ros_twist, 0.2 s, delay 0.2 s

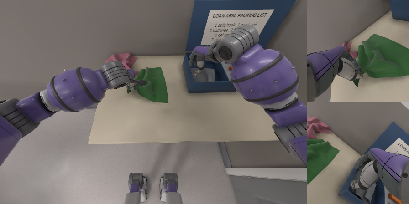R 546 -184 910, 5 0 -100, 99 14 5, 40, tips 15 20 124, 21 74 125, 4 74 125, -13 75 121. L 506 101 827, 0 0 -100, -100 0 0, 0, tips 15 -38 126, 21 -52 126, 4 -52 126, -12 -48 122. Base. Head 0 60. Camera 156 0 1285, 50 0 -87, 0 -100 0

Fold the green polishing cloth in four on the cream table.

right_twist: {linear: {x: -0.063, y: 0.140, z: -0.055}, angular: {x: -0.01, y: 0.06, z: 0.00}}
right_gripper: {position: 0.040}
right_thumb: {thumb_x: 0.000, thumb_y: 0.000, thumb_z: 0.000}
right_index: {index_x: 0.000, index_y: 0.000, index_z: 0.000}
right_middle: {middle_x: 0.000, middle_y: 0.000, middle_z: 0.000}
right_ring: {ring_x: 0.000, ring_y: 0.000, ring_z: 0.000}
left_twist: {linear: {x: -0.009, y: 0.034, z: -0.027}, angular: {x: 0.01, y: 0.00, z: -0.06}}
left_gripper: {position: 0.000}
left_thumb: {thumb_x: 0.000, thumb_y: 0.000, thumb_z: 0.000}
left_index: {index_x: 0.000, index_y: 0.000, index_z: 0.000}
left_middle: {middle_x: 0.000, middle_y: 0.000, middle_z: 0.000}
left_ring: {ring_x: 0.000, ring_y: 0.000, ring_z: 0.000}
cmd_vel: {linear: {x: 0.000, y: 0.000}, angular: {z: 0.00}}
head: {pan: 0.00, tilt: 0.00}
